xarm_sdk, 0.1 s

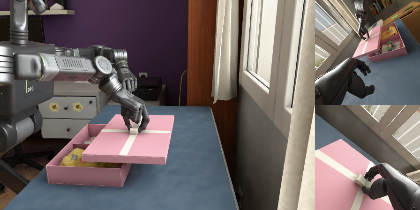R 557 -151 136, 1 1 -100, 100 9 1, 16, tips 15 34 124, 24 65 125, 7 65 125, -10 43 56, -22 42 51. L 412 195 144, 10 -14 -98, -56 81 -18, 36, tips 15 -21 124, 24 -72 125, 6 -73 125, -10 -40 66, -22 -39 59. Base. Camera 820 -1009 469, -20 94 -28, 98 21 -1
right.set_servo_cartesian([556.8, -150.5, 136.4, 179.3, -0.5, 95.3])
right.set_gripper_position(142)
right.move_thumb(14.8, 33.7, 124.4)
right.move_index(23.8, 64.7, 125.4)
right.move_middle(6.5, 64.7, 125.1)
right.move_ring(-10.4, 43.3, 55.6)
right.move_little(-22.0, 41.9, 50.7)
left.set_servo_cartesian([412.4, 194.6, 143.9, -169.8, 0.0, -145.2])
left.set_gripper_position(322)
left.move_thumb(15.2, -21.2, 124.4)
left.move_index(23.8, -72.5, 125.3)
left.move_middle(6.0, -72.6, 124.9)
left.move_ring(-10.0, -40.4, 65.6)
left.move_little(-21.6, -39.2, 59.5)
base.move(0.0, 0.0, 0.0)

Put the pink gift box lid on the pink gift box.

right.set_servo_cartesian([526.4, -151.1, 136.4, 179.6, -0.8, 95.8])
right.set_gripper_position(10)
right.move_thumb(17.9, 62.7, 111.4)
right.move_index(21.7, 48.7, 119.4)
right.move_middle(5.6, 49.6, 118.7)
right.move_ring(-10.6, 43.6, 55.4)
right.move_little(-21.5, 41.9, 50.7)
left.set_gripper_position(317)
left.move_thumb(15.1, -21.3, 124.4)
left.move_index(23.7, -72.1, 125.3)
left.move_middle(6.0, -72.7, 124.9)
left.move_ring(-10.0, -40.3, 65.5)
left.move_little(-21.1, -39.1, 59.5)
base.move(-0.1, 0.2, 0.0)
